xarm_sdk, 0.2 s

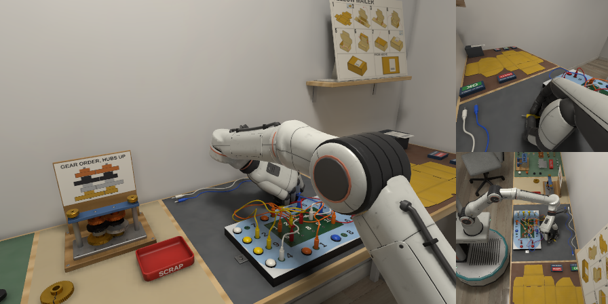R 729 -227 -2, 37 -42 -83, -76 -65 -1, 0, tips 25 52 154, 26 79 157, 9 62 105, -14 57 94, -30 56 85. Base. Camera 90 313 419, 84 -44 -31, -48 -88 -3
arm.set_servo_cartesian([728.6, -226.9, -1.6, -179.2, -34.3, -49.9])
arm.set_gripper_position(0)
arm.move_thumb(24.9, 52.4, 154.4)
arm.move_index(26.0, 78.8, 156.6)
arm.move_middle(9.0, 61.7, 105.1)
arm.move_ring(-13.9, 57.2, 93.7)
arm.move_little(-30.4, 55.8, 84.7)
base.move(0.0, 0.0, 0.0)

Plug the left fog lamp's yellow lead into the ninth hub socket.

arm.set_servo_cartesian([728.1, -226.9, -4.4, -179.3, -34.2, -49.9])
arm.move_thumb(24.9, 53.4, 153.4)
arm.move_index(27.0, 76.8, 155.6)
arm.move_middle(8.4, 61.4, 105.0)
arm.move_ring(-13.9, 57.4, 93.3)
arm.move_little(-29.7, 55.9, 84.0)
base.move(-0.1, 0.1, 0.0)
